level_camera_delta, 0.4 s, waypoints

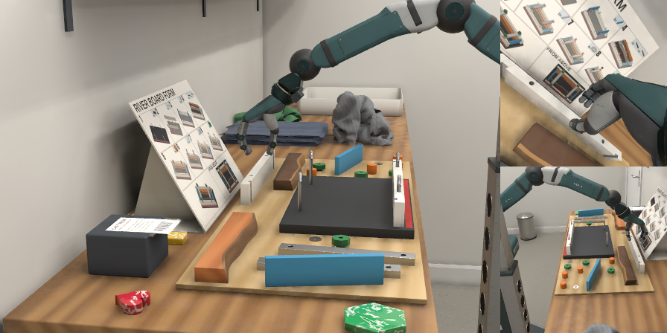R 17 362 1725, 1 100 2, -98 1 18, 38, tips 15 20 124, 21 73 125, 4 73 125. Base. Camera 462, 0 23 97, 100 1 0

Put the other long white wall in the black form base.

R500506501500500501501t500500500i500500500m500500500 B499500501
